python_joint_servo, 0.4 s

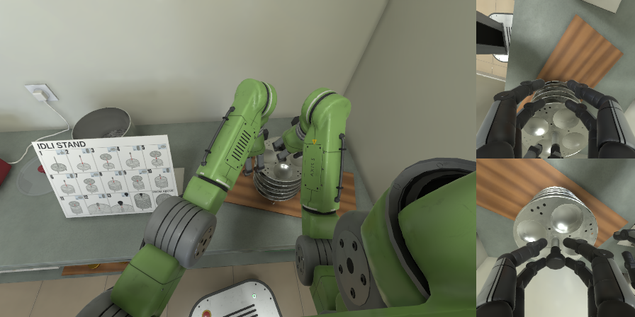R joints 20 -31 72 91 122 153 10, 442 -307 248, 30 -1 -95, 2 100 0, 24, tips 18 -20 147, 18 20 146, -18 21 147, -18 -22 147. L joints -46 22 60 26 123 142 -10, 456 -178 227, 0 3 -100, 100 1 0, 33, tips 18 25 147, 18 -25 147, -18 -25 147, -18 24 146. Torso joints 773. Base. Camera 100 -25 809, 54 -18 -82, -32 -95 0
right.servo_j([0.357, -0.536, 1.256, 1.580, 2.121, 2.676, 0.168])
right.gripper.move(0.024)
right.move_thumb(0.018, -0.020, 0.147)
right.move_index(0.018, 0.020, 0.146)
right.move_middle(-0.018, 0.021, 0.147)
right.move_ring(-0.018, -0.022, 0.147)
left.servo_j([-0.796, 0.385, 1.052, 0.456, 2.155, 2.470, -0.166])
left.gripper.move(0.033)
left.move_thumb(0.018, 0.025, 0.147)
left.move_index(0.018, -0.025, 0.147)
left.move_middle(-0.018, -0.025, 0.147)
left.move_ring(-0.018, 0.024, 0.146)
torso.move(0.773)
base.move(0.000, 0.000, 0.000)

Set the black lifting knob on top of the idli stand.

right.servo_j([0.355, -0.551, 1.278, 1.559, 2.139, 2.653, 0.187])
right.gripper.move(0.040)
right.move_thumb(0.018, -0.029, 0.147)
right.move_index(0.018, 0.029, 0.146)
right.move_middle(-0.018, 0.012, 0.142)
right.move_ring(-0.018, -0.011, 0.141)
left.gripper.move(0.043)
left.move_thumb(0.018, 0.030, 0.147)
left.move_index(0.018, -0.030, 0.147)
left.move_middle(-0.018, -0.030, 0.147)
left.move_ring(-0.018, 0.030, 0.146)
